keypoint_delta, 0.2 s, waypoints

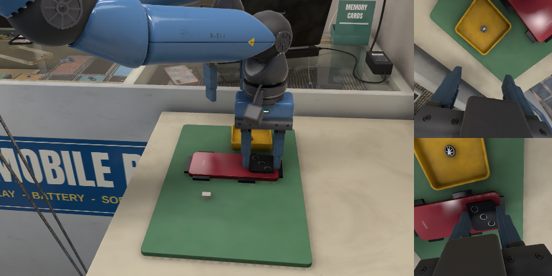R 90 408 620, 1 100 0, 99 -1 -12, 44. L 37 340 776, 0 100 0, -89 0 -46, 70. Base. Camera 438, -1 50 86, 100 2 0

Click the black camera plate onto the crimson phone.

R500497500510500499489501501 L500500500 B500500500
